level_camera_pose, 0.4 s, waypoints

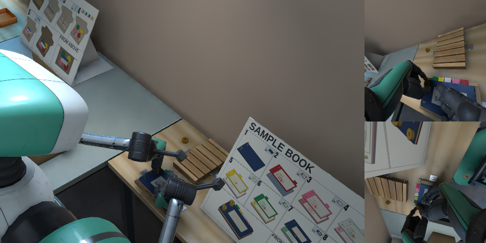R 2 936 776, -22 26 94, 7 97 -25, 17, tips 15 31 125, 21 63 125, 4 64 126, -12 63 121, -28 65 110. L -35 962 840, 2 100 1, -22 2 -98, 7, tips 14 -32 125, 15 -65 126, 6 -43 73, -10 -40 65, -21 -39 59. Base. Camera 1000, 3 68 74, 100 -4 0
R501734444478526594507597475017t500500500i500500500m500500500r500500500l500500500 L491741460502600501478502402007t500500500i500500500m500500500r500500500l500500500 B500500500

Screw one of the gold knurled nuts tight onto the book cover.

R501735444478525594507597475019m500504501r500499500 L491740460500600503503503400000t501493499i500507499m500499500l500499500
